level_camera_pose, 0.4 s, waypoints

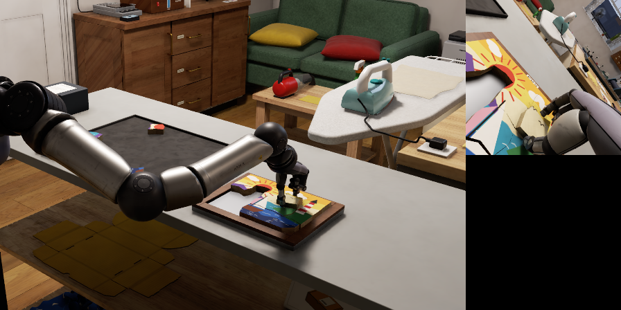R 148 638 1258, 2 100 1, 65 -2 76, 22, tips 12 15 105, 13 61 106, 6 38 53, -9 36 48. Base. Camera 1522, 1 39 92, 100 -3 0
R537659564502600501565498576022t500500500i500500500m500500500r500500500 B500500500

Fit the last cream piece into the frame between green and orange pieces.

R537660564500600500565500576007t500503500i500497500
